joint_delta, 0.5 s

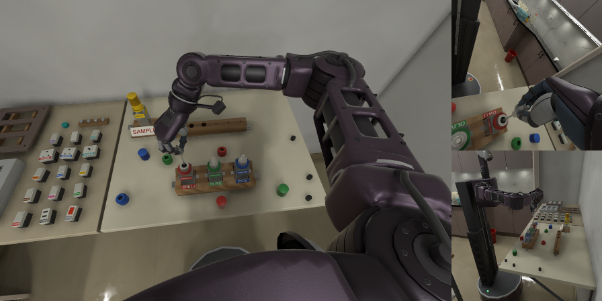R joints 80 33 -86 101 110 -66 -54, 417 5 237, 1 0 -100, -42 91 0, 7, tips 13 28 104, 20 47 106, 5 49 105, -9 36 47, -18 35 42. Torso joints 772. Base. Head -19 58. Camera 117 -24 659, 51 -17 -84, -32 -95 0

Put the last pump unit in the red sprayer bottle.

R489498496495492506493493t501514495i498492497m500493497r500499500l501499501 E501500
